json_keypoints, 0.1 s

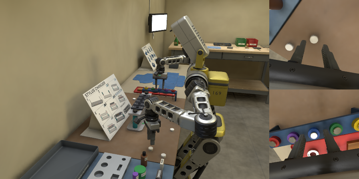R 328 -343 101, 0 0 -100, 100 1 0, 44. L 249 363 61, 0 0 -100, 51 -86 0, 40. Base. Camera 63 1332 707, 26 -90 -35, -96 -27 0
{"right": {"points": [327.5, -342.9, 221.2, 295.5, -342.9, 101.2, 359.5, -342.6, 101.2]}, "left": {"points": [249.3, 363.2, 181.5, 264.4, 337.4, 61.4, 234.1, 389.2, 61.5]}, "base": [0.0, 0.0, 0.000]}

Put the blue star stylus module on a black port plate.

{"right": {"points": [327.1, -342.6, 209.3, 295.1, -342.4, 89.3, 359.2, -342.3, 89.4]}, "left": {"points": [249.3, 363.2, 181.4, 264.4, 337.5, 61.4, 234.1, 389.3, 61.5]}, "base": [-0.1, 0.0, 0.000]}
